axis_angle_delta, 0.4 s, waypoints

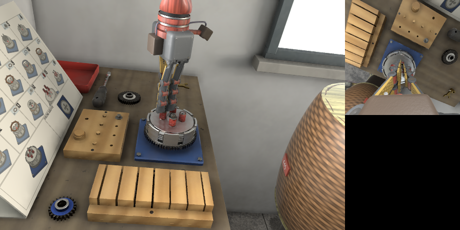R 526 16 933, 0 0 -100, 66 -75 1, 6. Base. Camera 432 551 1256, 11 -83 -55, -97 -20 12

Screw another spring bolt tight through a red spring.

position: -0.2 0.0 -0.1; rotation: 0.00 0.00 -1.00 55.7; gripper: 0.0
base: 0.0 0.0 0.0
